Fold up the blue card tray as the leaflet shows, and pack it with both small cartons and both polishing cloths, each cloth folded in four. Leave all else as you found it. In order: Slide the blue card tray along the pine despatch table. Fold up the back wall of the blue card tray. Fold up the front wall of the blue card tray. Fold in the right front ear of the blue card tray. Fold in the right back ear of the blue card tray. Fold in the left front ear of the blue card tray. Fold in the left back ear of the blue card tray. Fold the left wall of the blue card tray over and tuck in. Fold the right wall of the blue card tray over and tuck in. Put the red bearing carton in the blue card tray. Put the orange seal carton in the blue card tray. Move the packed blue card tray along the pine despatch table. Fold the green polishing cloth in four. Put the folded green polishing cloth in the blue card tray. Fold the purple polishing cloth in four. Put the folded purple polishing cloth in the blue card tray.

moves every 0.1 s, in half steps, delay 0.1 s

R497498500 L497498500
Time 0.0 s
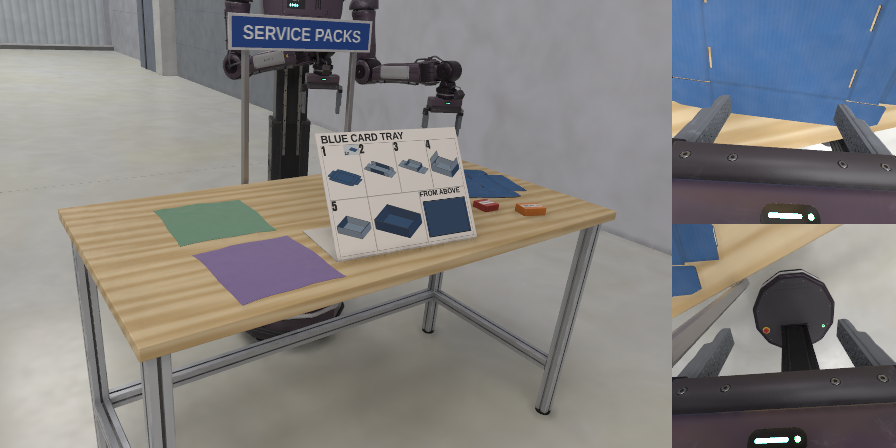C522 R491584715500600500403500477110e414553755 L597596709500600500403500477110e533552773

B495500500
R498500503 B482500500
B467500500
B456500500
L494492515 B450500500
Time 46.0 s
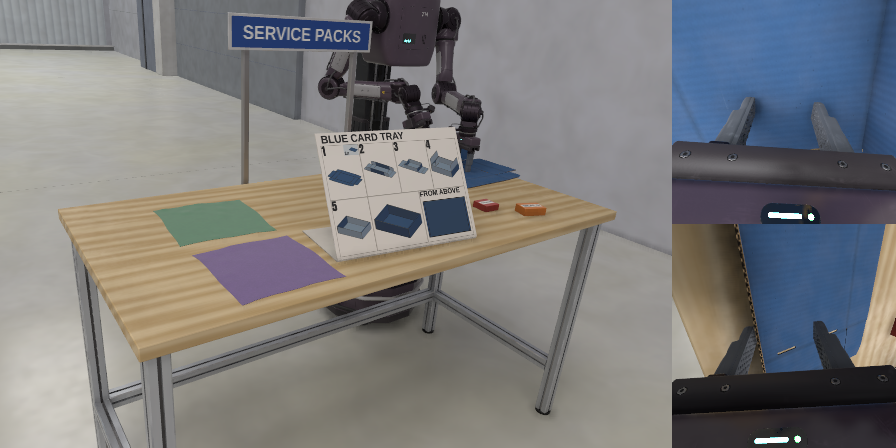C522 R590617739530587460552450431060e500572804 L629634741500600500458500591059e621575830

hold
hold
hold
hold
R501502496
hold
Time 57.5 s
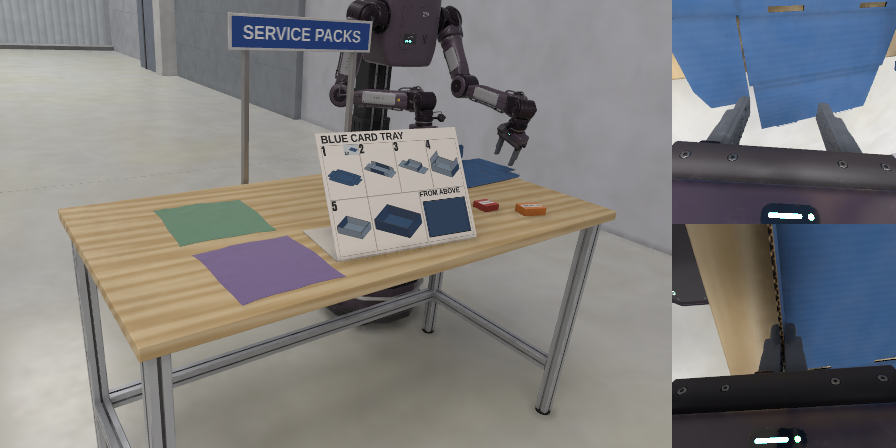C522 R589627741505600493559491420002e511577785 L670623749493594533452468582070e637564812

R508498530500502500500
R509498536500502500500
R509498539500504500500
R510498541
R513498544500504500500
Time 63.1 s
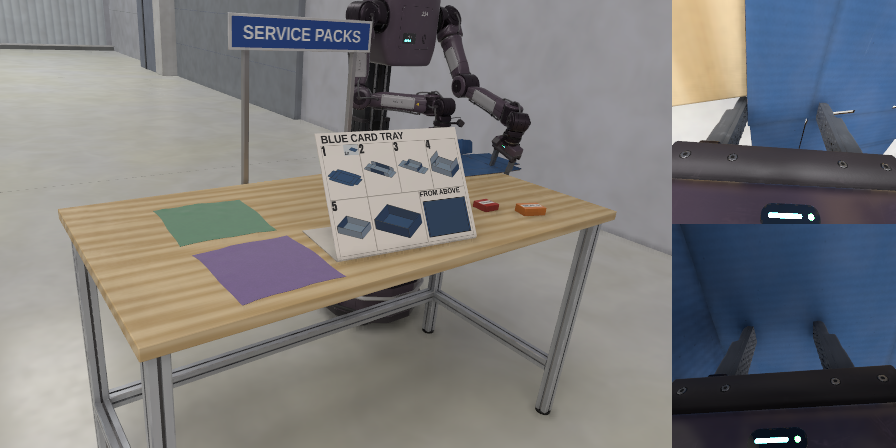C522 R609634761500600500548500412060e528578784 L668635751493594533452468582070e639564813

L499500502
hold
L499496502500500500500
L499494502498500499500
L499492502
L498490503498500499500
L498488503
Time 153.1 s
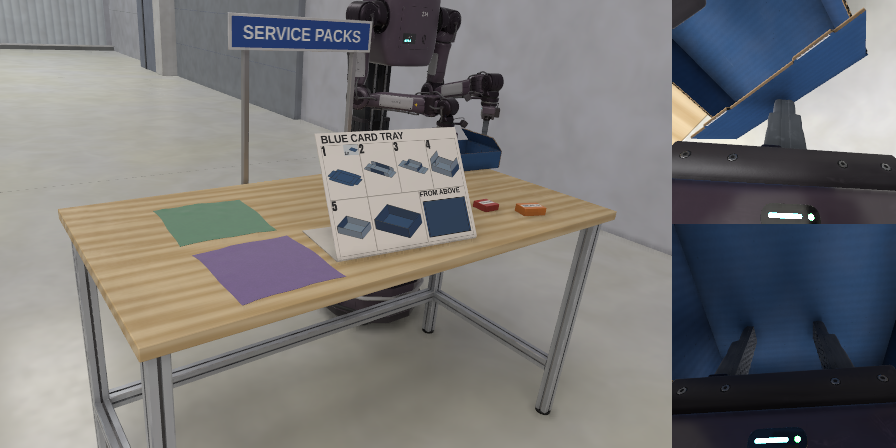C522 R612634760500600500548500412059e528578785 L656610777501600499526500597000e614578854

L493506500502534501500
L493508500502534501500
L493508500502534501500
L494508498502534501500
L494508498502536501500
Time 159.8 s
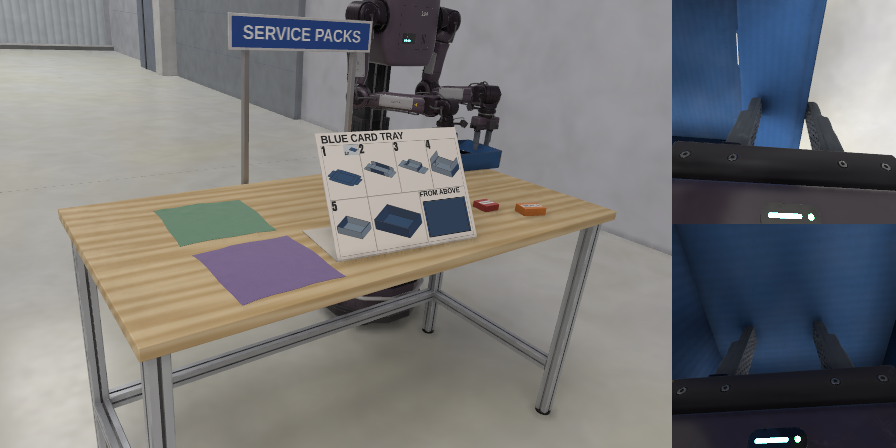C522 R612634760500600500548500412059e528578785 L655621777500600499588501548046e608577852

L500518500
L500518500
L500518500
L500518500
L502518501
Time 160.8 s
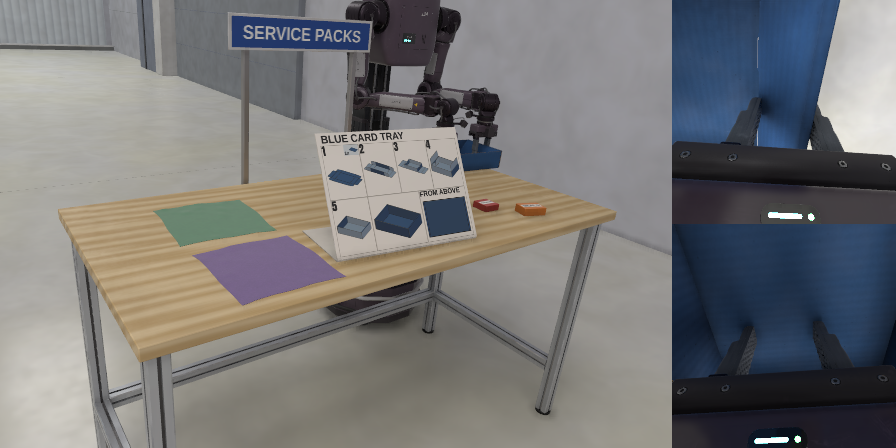C522 R612634760500600500548500412059e528578785 L655629777500600500588501548046e611578854

hold
hold
L503502500501500498495
L504500501501500498491
L506500502
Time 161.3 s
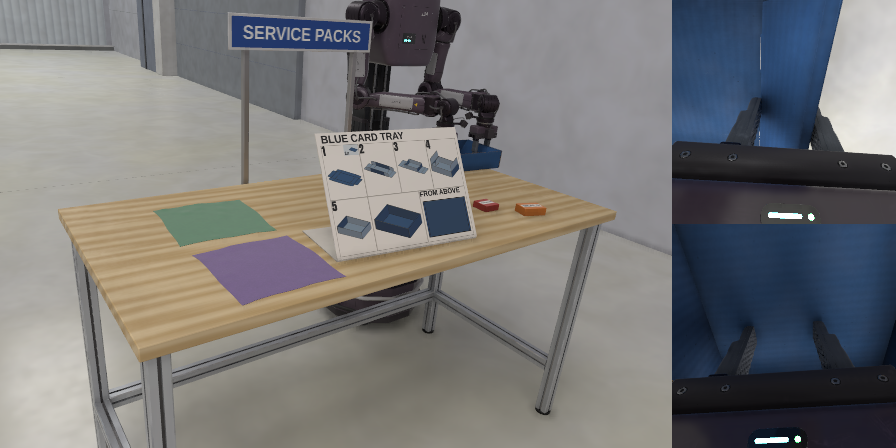C522 R612634760500600500548500412059e528578785 L655630777500600500588500548046e611578854

L508498503500500500486
hold
L504498501500500500494
L506498502
L504496501500500500491
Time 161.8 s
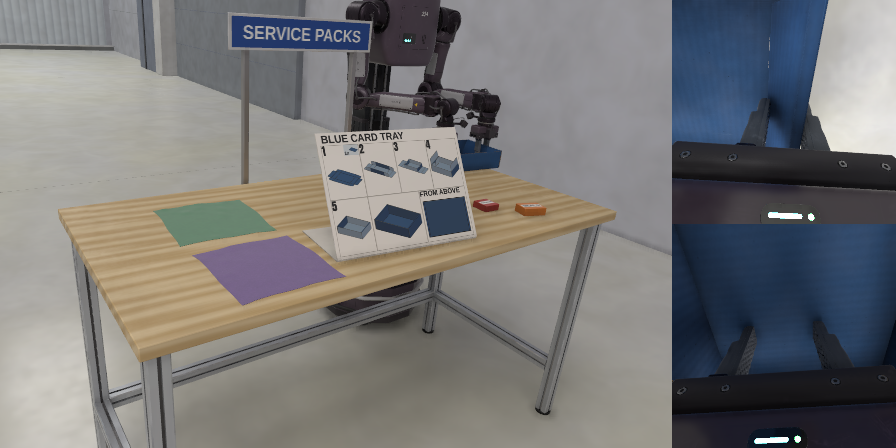C522 R612634760500600500548500412059e528578785 L656630778500600500588500548028e611578854

L506496502
L506496502
L506496502
L508494503502500497490
L509494504
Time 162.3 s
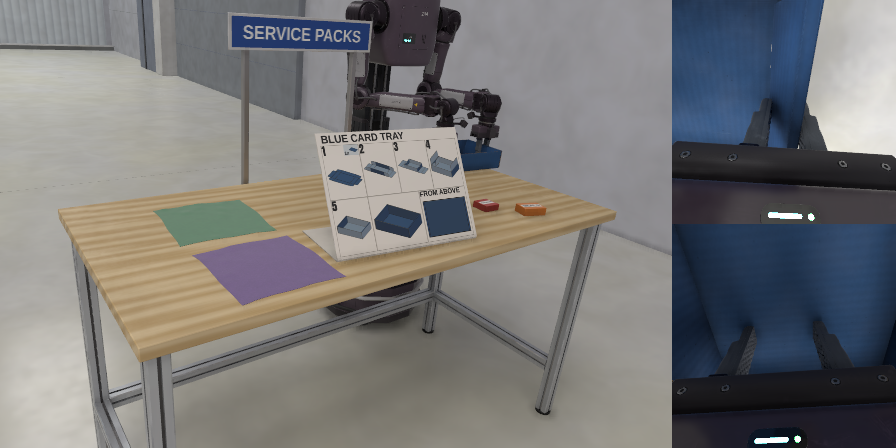C522 R612634760500600500548500412059e528578785 L656630778498600499588502548024e610578853

L508496503502500497490
L508498503502500497490
L508498503502500497490
L508498503502500497491
L506500502502500497492
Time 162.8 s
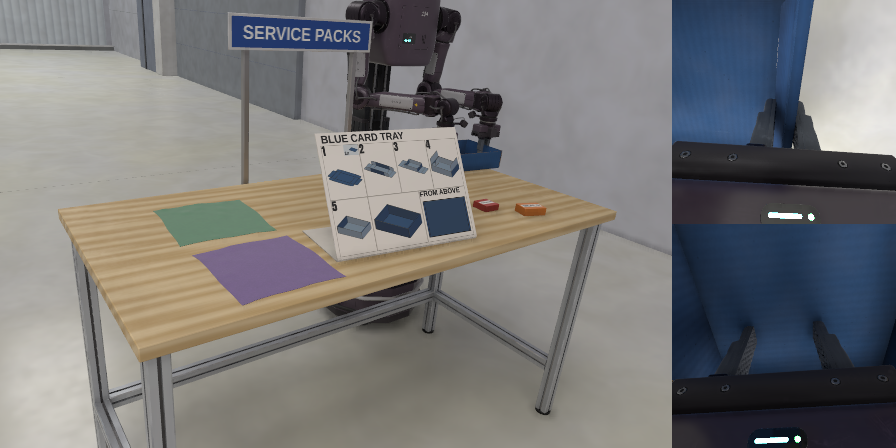C522 R612634760500600500548500412060e528578785 L657629779499600499588502547015e610578853

L504500501502498497493
L504500501502500497493
L504502501502500497494
L501502498501500498495
hold
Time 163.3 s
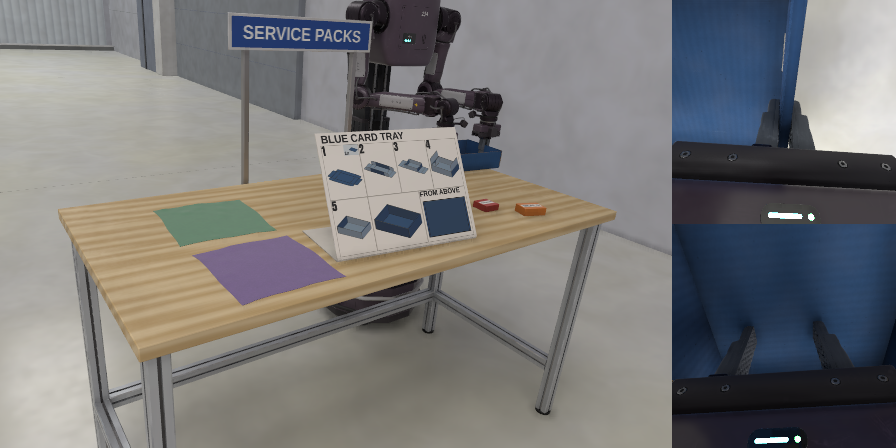C522 R612634760500600500548500412060e528578785 L658629779500600500588500548009e611578853

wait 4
R494518501
R496510502
R496502502500500500500
R497492505
R497472505 L499502502500498500500
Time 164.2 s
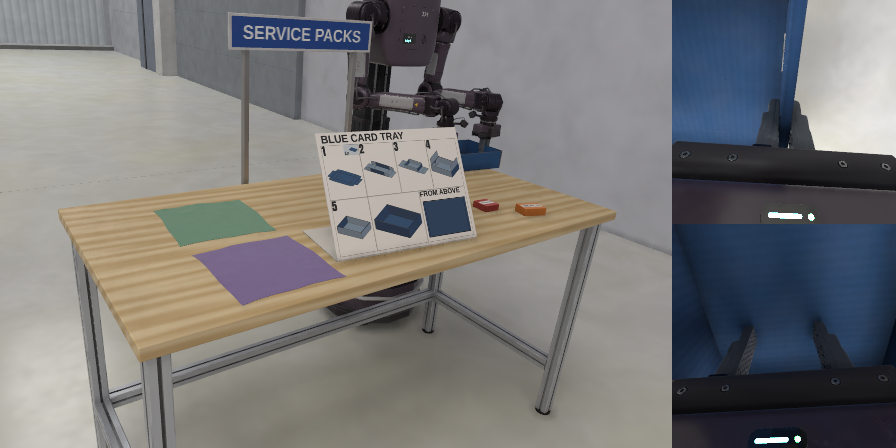C522 R612634760500600500548500412060e528578785 L658629779500600500588500547009e611578853

R497454500
R497448500
R497448500e503496465
R485450494e494496467
R475452487
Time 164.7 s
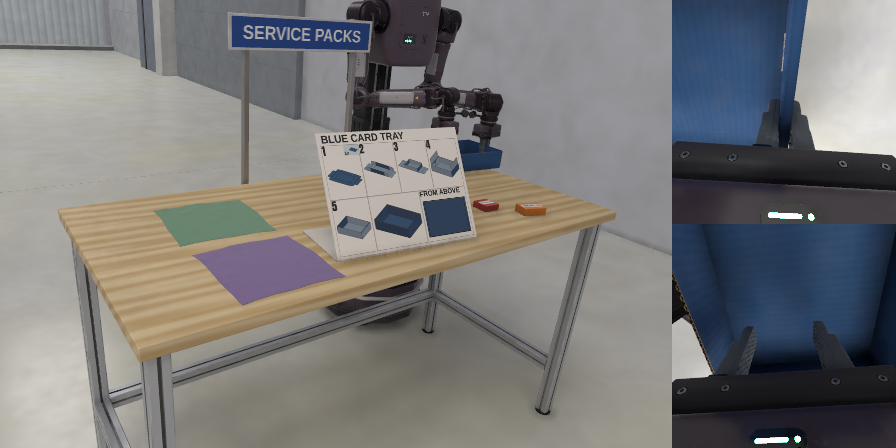C522 R611622760500600500548500412060e526578779 L658629779500600500588500548009e610578854

R469454485
R467456481 L498502499
R456472471500502500500 L497502490
R445488461 L497500480
R438496456499504502500 L497500473500498500500
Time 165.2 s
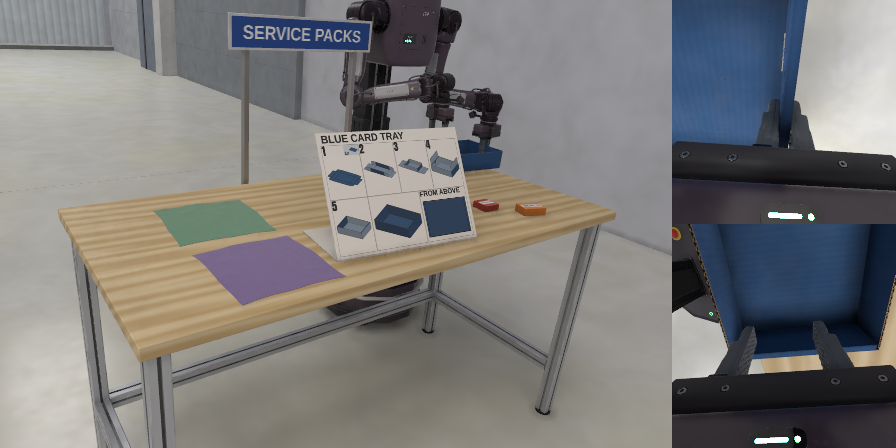C522 R603611755501600500547500412060e519577774 L658629778500600500588500548009e611578853

R436496455499504502500 L498500469
R438496456500504500500 L497500466500496500500
R438496456e469496510 L497500463
R439496454499502502500 L495500462500498500500
R439494454499504502500 L495500459500498500500
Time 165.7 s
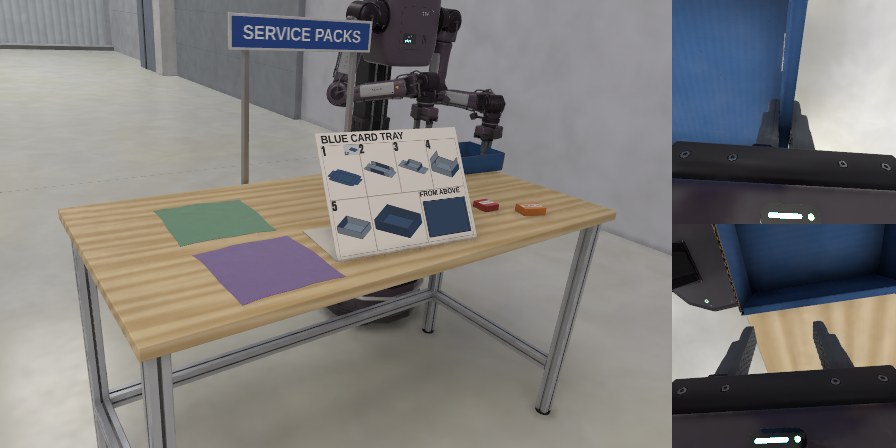C522 R584609741501600500544500410060e506575777 L658629768500600500586500550009e617578846

R438494456500504500500 L497500456500496500500
R443496459500504500500 L497500456500496500500
R465498477 L496500458500496500500
L497500459
L497500459500496500500
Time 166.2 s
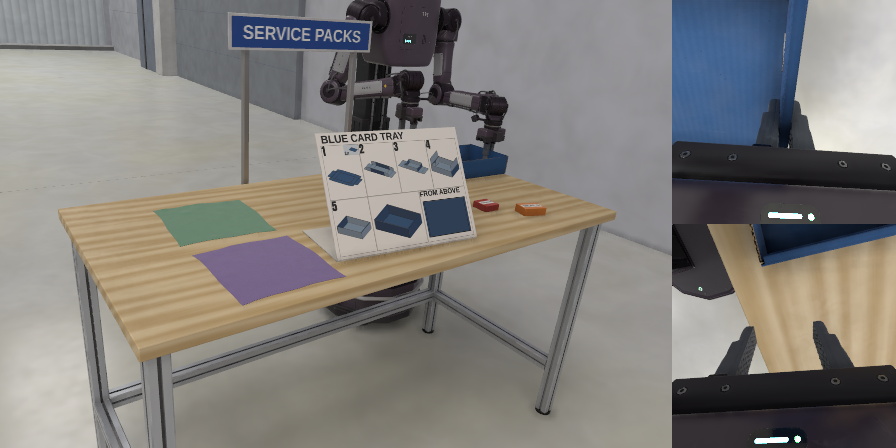C522 R570608731501600500542500409060e503575782 L656629756500600500585500553009e622577837

L497500459
L496500460500498500500
L497500463500496500500
L497500466
L496500470500498500500
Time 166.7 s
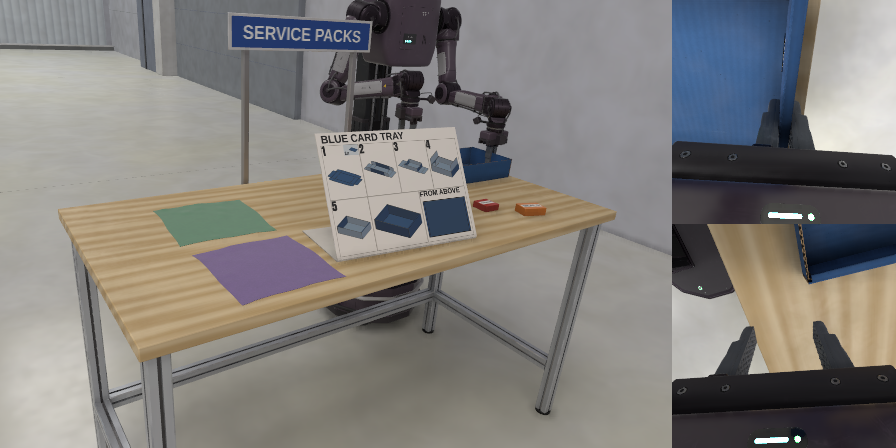C522 R571608731500600500542500409060e503575781 L656629745500600500583500555009e626574829

L497500476500498500500
L499500480500498500500
L498500489
hold
hold
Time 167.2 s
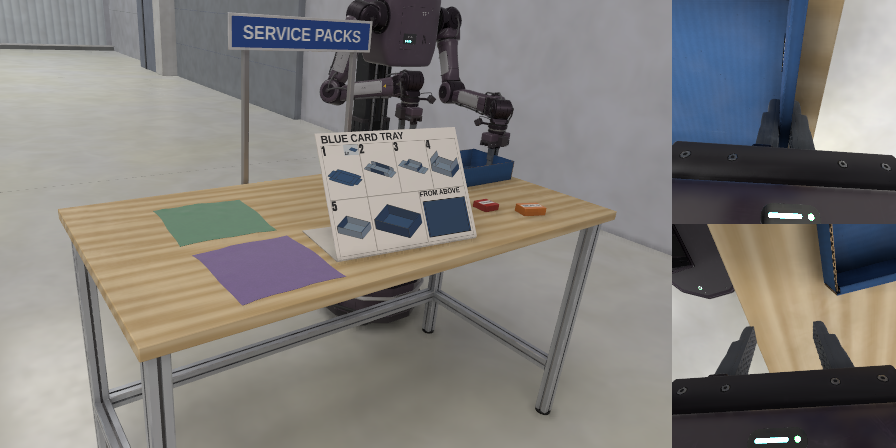C522 R571608731500600500542500409060e503575781 L655629738500600500582500557009e628572824

L500500503
hold
hold
L500500503500500500517
hold
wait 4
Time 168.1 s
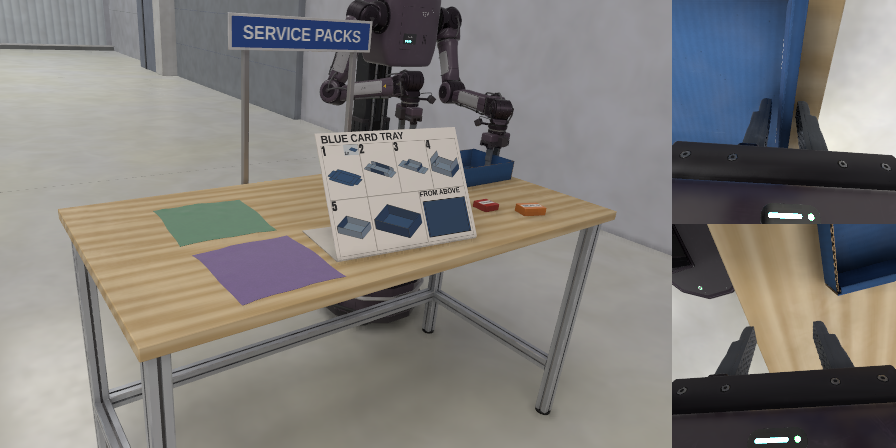C522 R571608731500600500542500409060e503575781 L655629739500600500582500557026e628572824

L499492502
L499484502
L497472500
L497456500
L499446502
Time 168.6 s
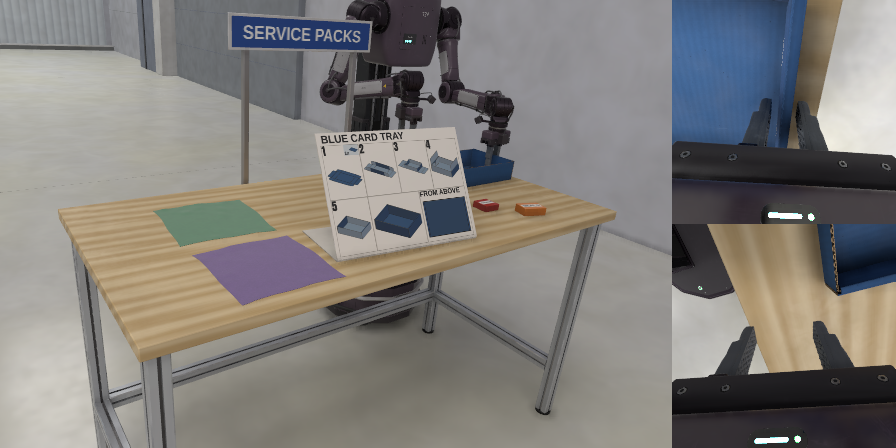C522 R571608731500600500542500409060e503575781 L655624738500600500582500557026e626572823

L499448502
L499460502500500500474
L499476502
hold
hold
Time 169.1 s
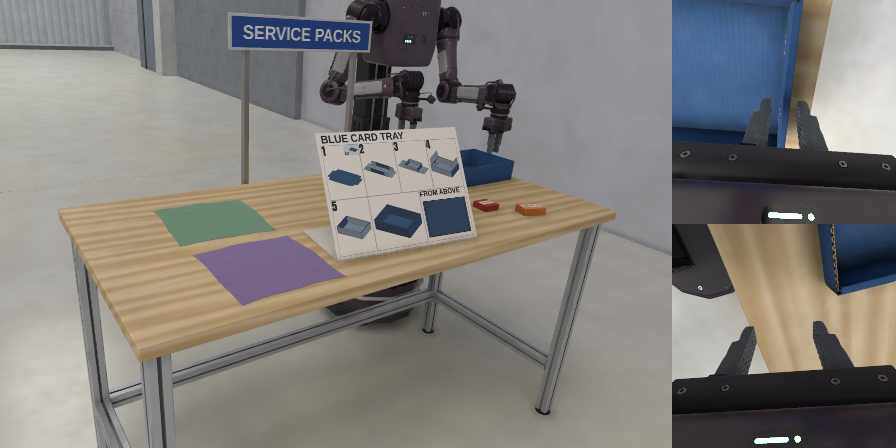C522 R570608731500600500542500409060e503575781 L655614738500600500582500557026e625572822

hold
L500504503
L500508503
L500510503
L499510502
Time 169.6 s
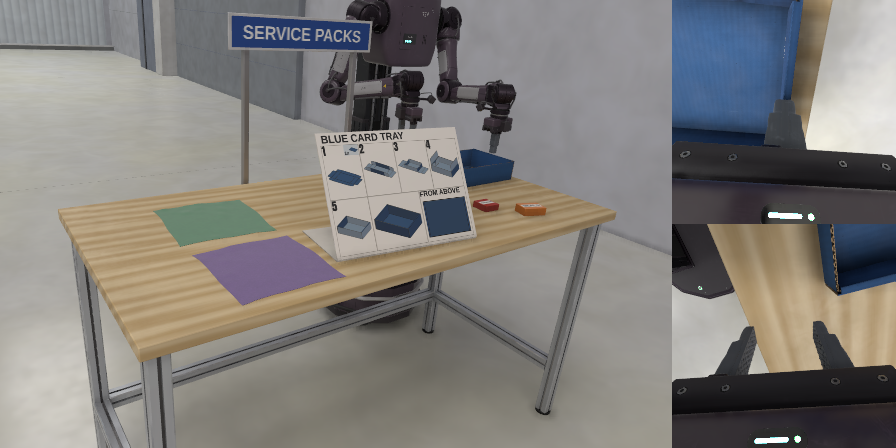C522 R571608731500600500542500409060e503575781 L655615738500600500582500557000e625572822

L499508502
L499508502
hold
hold
L499510502
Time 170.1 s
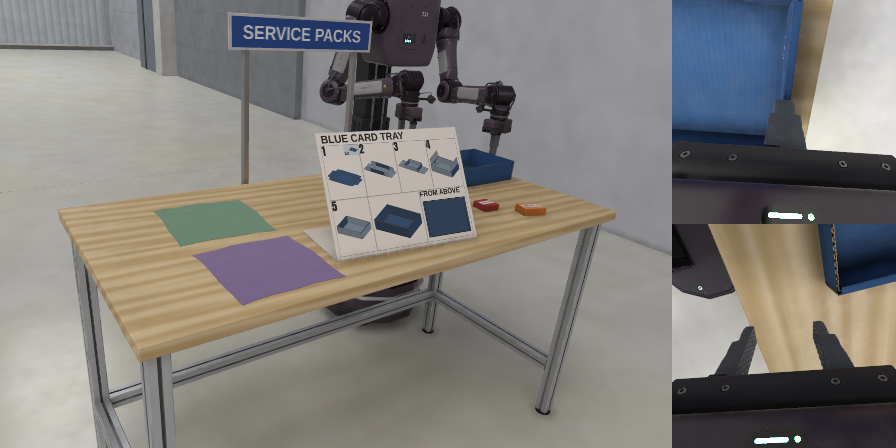C522 R570608731500600500542500409060e503575781 L655616738500600500582500557000e625572822

L499512502
L499514502
L499516502
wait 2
L499520502
L499524502
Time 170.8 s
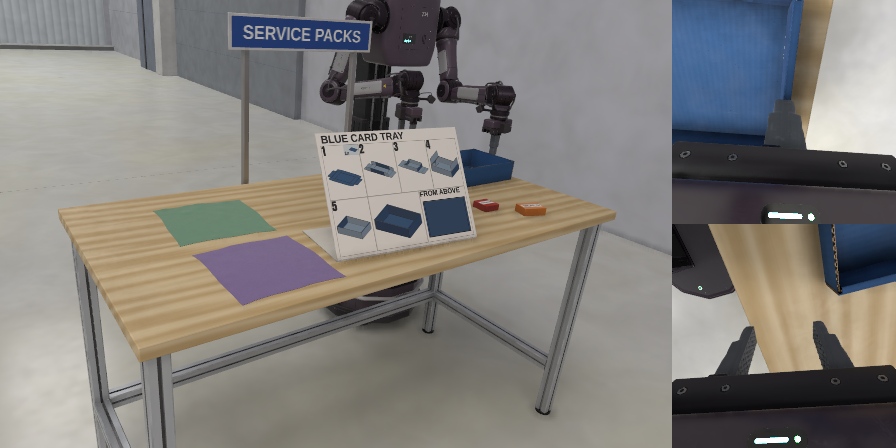C522 R570608731500600500542500409060e503575781 L655616738500600500582500557000e626572822

L499528502
L499530502
hold
hold
L499520502
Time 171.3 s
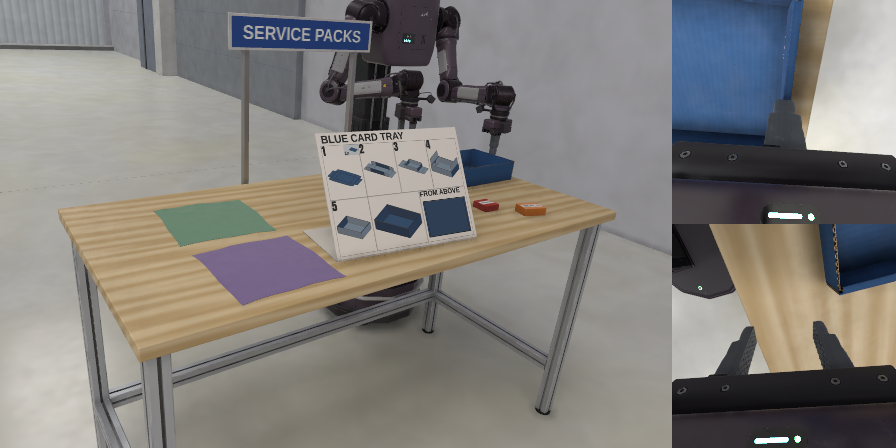C522 R570608731500600500542500409060e503575781 L655616738500600500582500557000e626571821

L499508502500500500528
L502496501497500498500
L504488498491500496500
L507484493486500492500
L510486490484500488500
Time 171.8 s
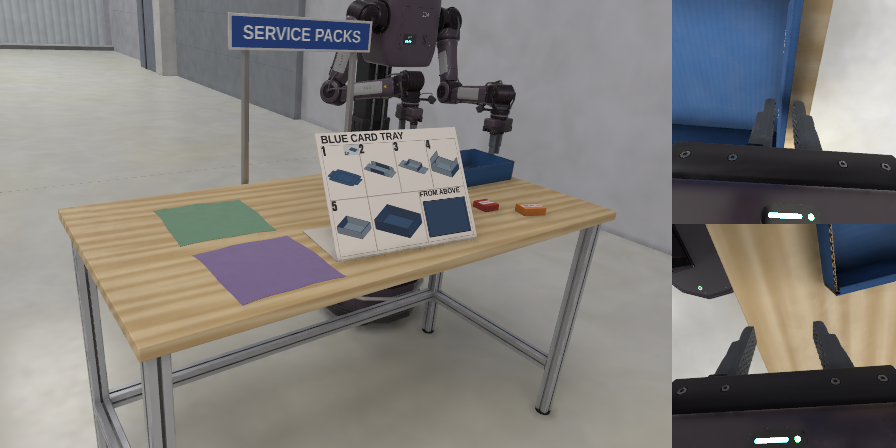C522 R571608730500600500542500409060e503575781 L656615737503600496582500557025e625572823

L514494483480500486500
L518498478477500484500
L519502480477500484500
L517506480478500487500
L515512479476500485500
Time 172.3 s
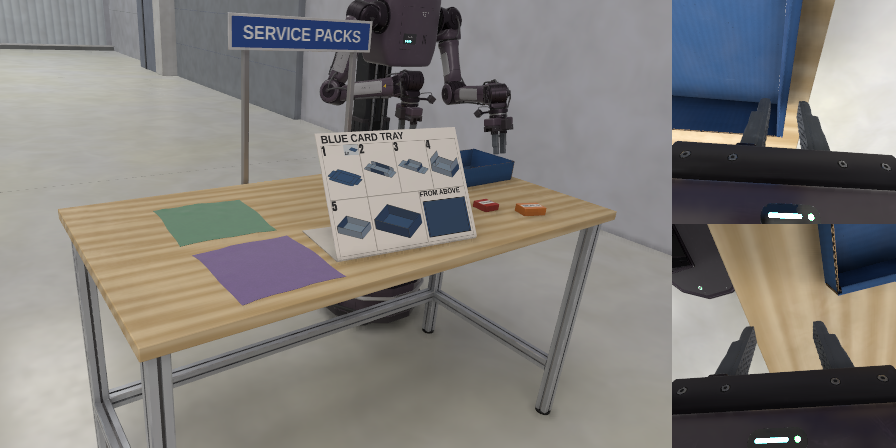C522 R571608731500600500542500409060e503575781 L660614731516596477582499557028e632574830

L514518480477500484500
L513526482479500485500
L512532484481500489500
L511534488484500491500
L507530493487500491500
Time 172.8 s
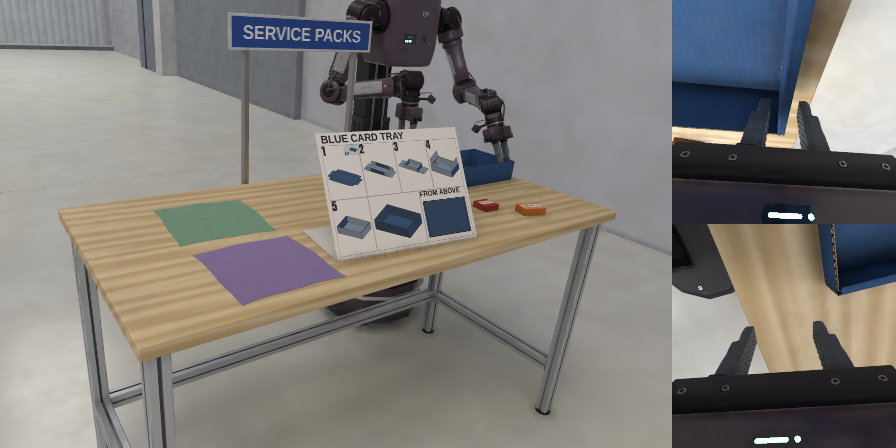C522 R571608731500600500542500409060e503575781 L664621726528587459582500557028e645572838

L502526497e508496503
L500522500
L498512503
hold
L499500502
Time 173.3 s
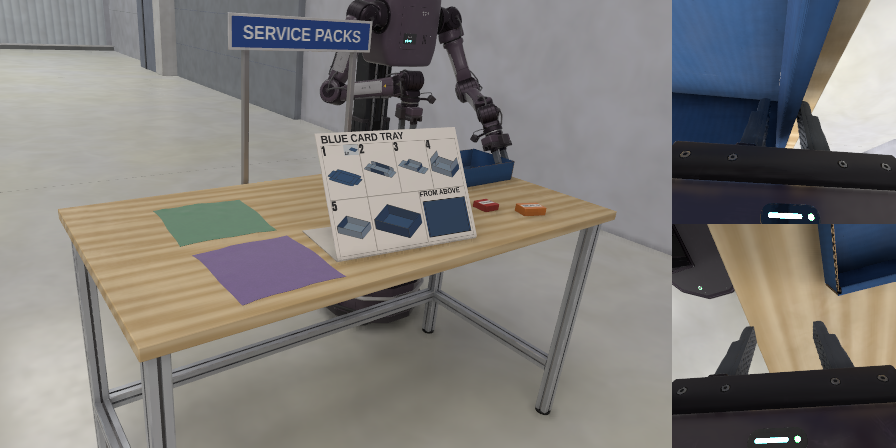C522 R571608731500600500542500409060e503574781 L665627725531584456582500557028e648571840

hold
hold
L499504502
L499510502
L499512502
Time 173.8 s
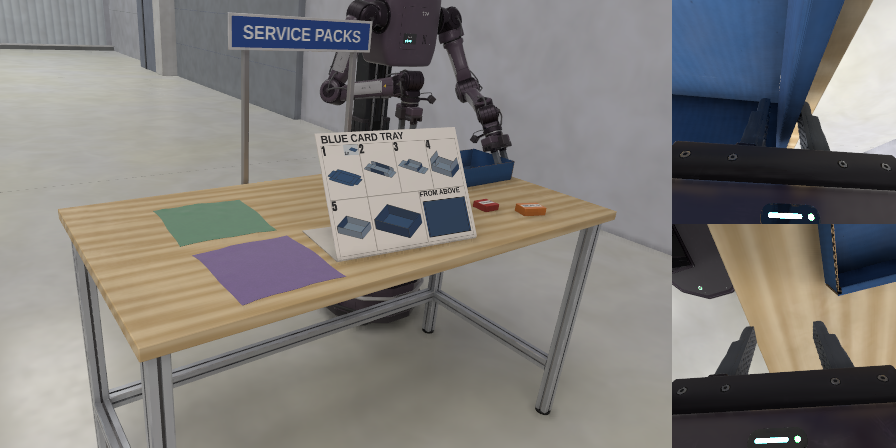C522 R571608731500600500542500409060e503575781 L665628725531584456582500557028e648571839

L500510503
L500514503
R500500500 L500518503
L500518503498500499500
hold
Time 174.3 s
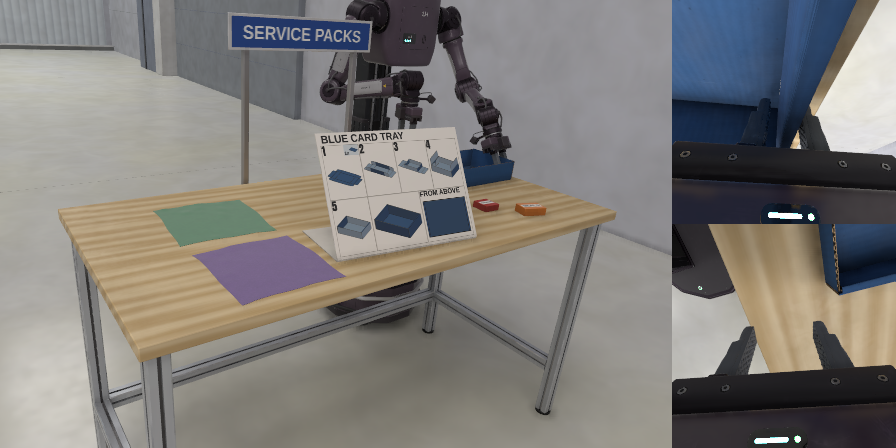C522 R570608731500600500542500409060e503574781 L664630725530585456582500557028e647571839

L502516501
hold
L502514501496500495495
hold
hold
hold
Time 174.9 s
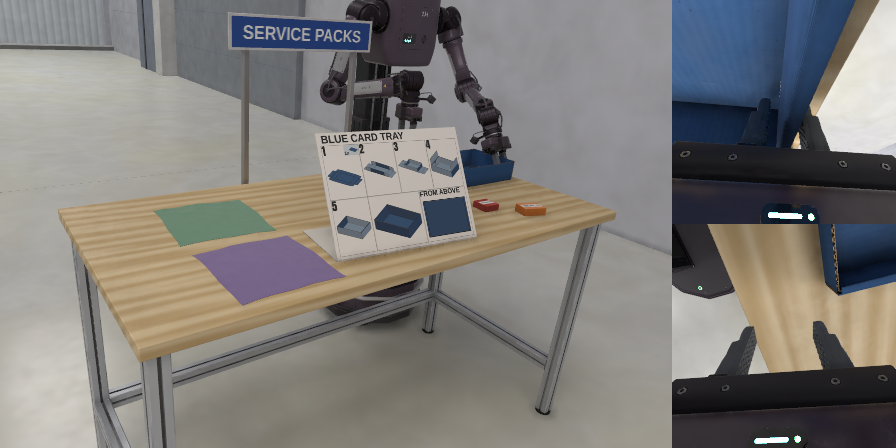C522 R571608731500600500542500409060e503575781 L664630725530585457582500557023e647571838

L502514501495500497495
hold
L503514502496498495495
hold
L502514501495500497496
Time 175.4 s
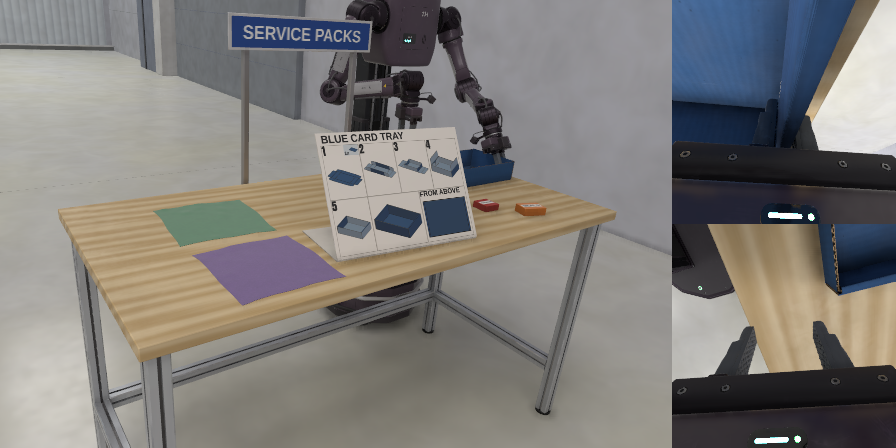C522 R571608731500600500542500409060e503575781 L664630725530585457582500557013e647571838

hold
L502514501496500495497
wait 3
L502518501
L502522501
L502526501
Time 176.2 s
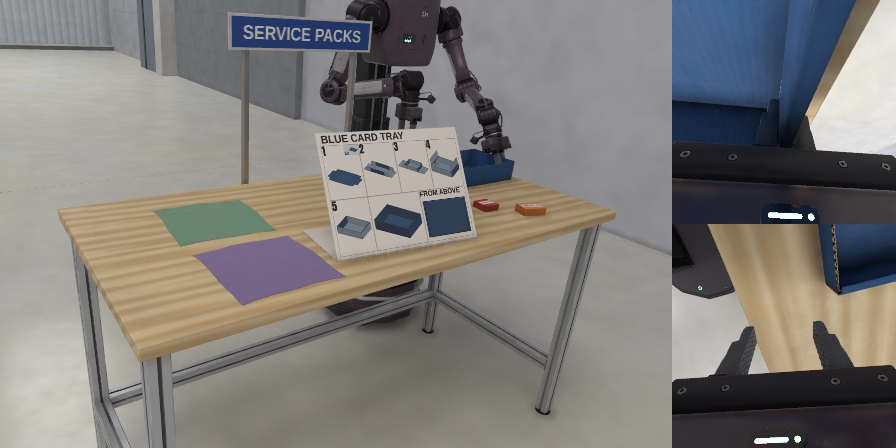C522 R570608731500600500542500409060e503575781 L664630725529585457582501557010e647571838

L502532501
L502536501
L502540501
hold
hold
L502532501498500496495
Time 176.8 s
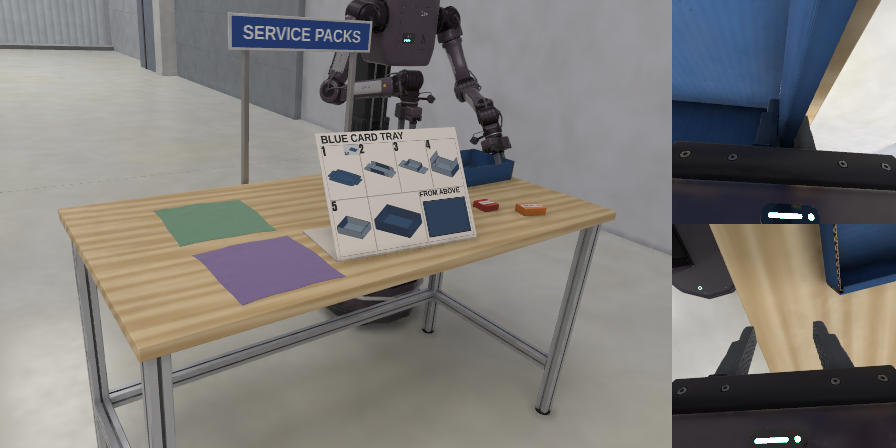C522 R570608732500600500542500409060e503575781 L664630725530585456582501557010e647571838

L502524501
L502518501
L502510501
L502502501
L502496501
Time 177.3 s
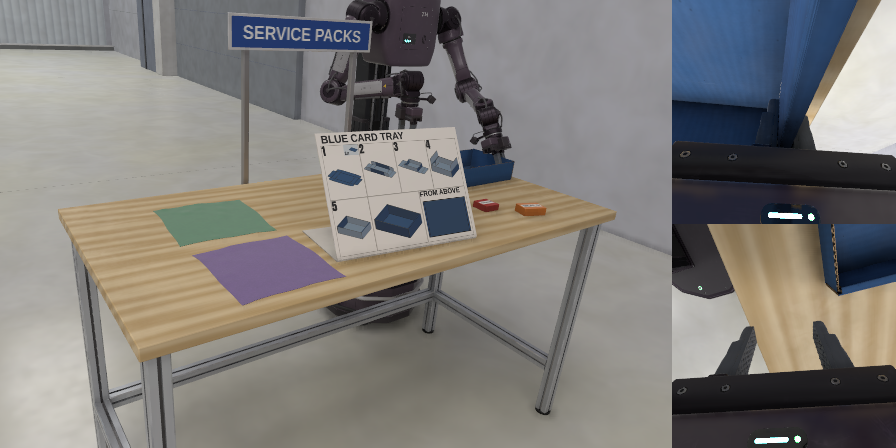C522 R571608731500600500542500409060e503575781 L664630725530585456582501557010e647571838

L502494501
hold
L500496503497500498500
hold
L500500503498500499507
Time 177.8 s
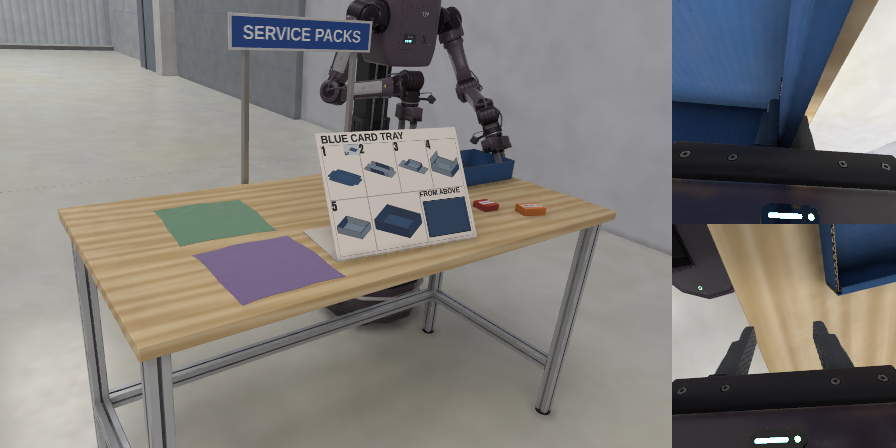C522 R571608731500600500542500409060e503575781 L665629725530584456582500557009e648571839

hold
hold
L499504502
L499510502
L499514502
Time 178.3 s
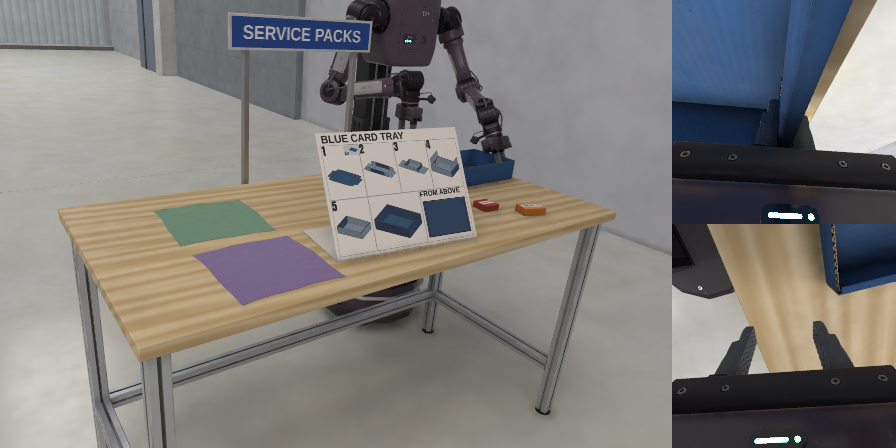C522 R571608731500600500542500409060e503575781 L665629725530585456582500557009e648571839

L499516502e497502500
L499518502
L499524502
L500530503
L500534503
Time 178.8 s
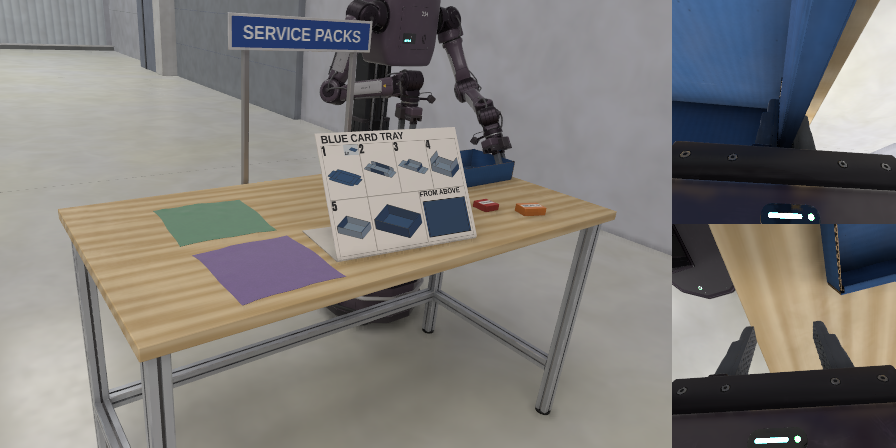C522 R570608731500600500542500409060e503575781 L665630725530585456582500557010e647571838

hold
hold
hold
L500536503495500497508
L500540503
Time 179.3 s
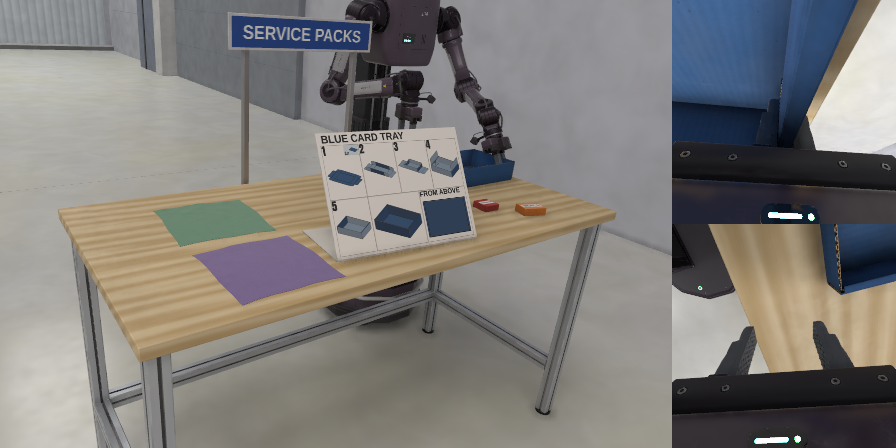C522 R570608731500600500542500409060e503575781 L665630725530585457582500557010e647571838

L500542503
L500546503
L500548503
L500548503
L504502498500500500500
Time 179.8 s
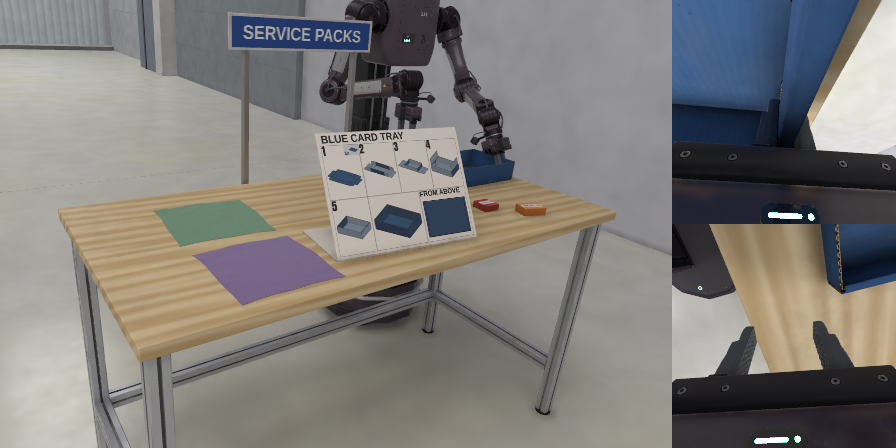C522 R570608731501600500542500409060e503575781 L665631725529586458582500557010e646571837

hold
L503502495
hold
hold
L499502504497500498518
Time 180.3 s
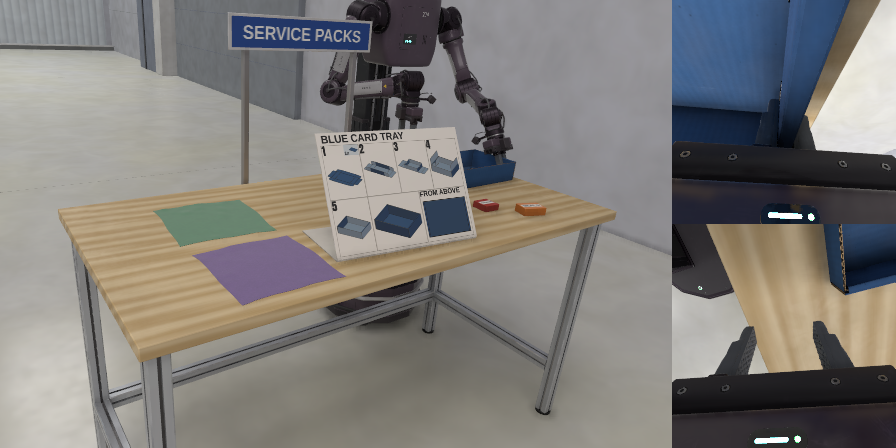C522 R571608731500600500542500409060e503575781 L665631724528587459582500557010e646571836

L499500502
L500498500
hold
L500496503
L496480509
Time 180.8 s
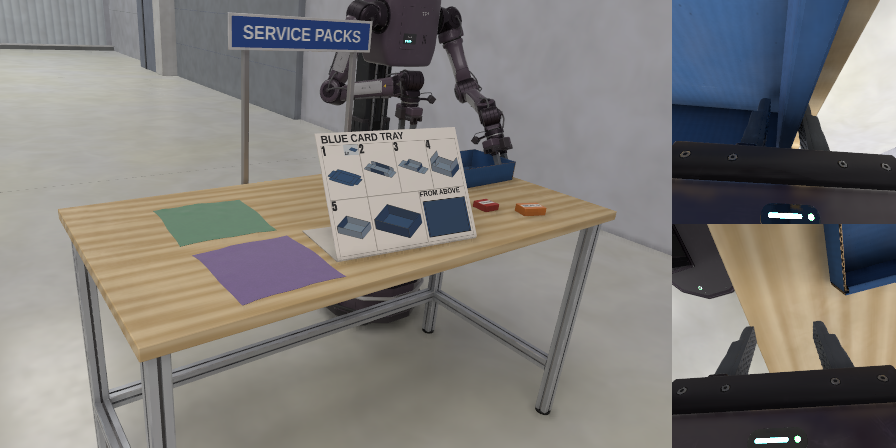C522 R571608731500600500542500409060e503575781 L665630725528587459582500557028e647571837

L491460513
L490448515
L489450519502498501511
L482454529510496510500
L475458541519492518522
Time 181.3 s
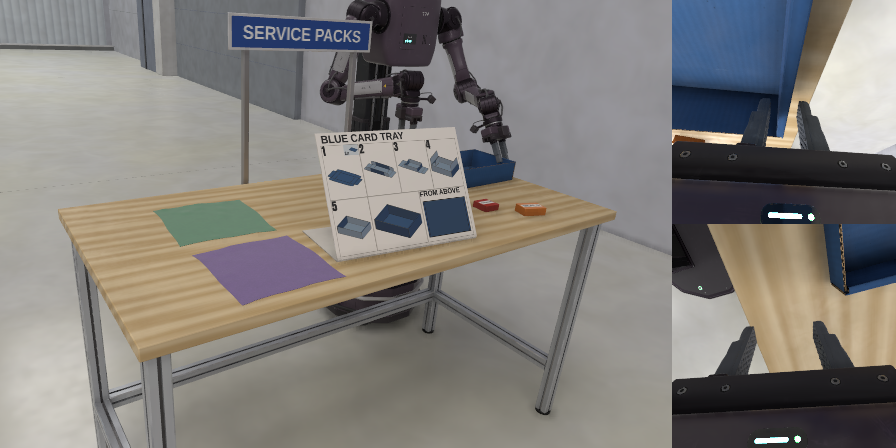C522 R571608731500600500542500409060e503575781 L662619729528587460581501558028e646572841

L472460549525490520500
L477464550525488520523
R499500502 L489474544514480518500
L503486537506470512507
L510490534503466510500
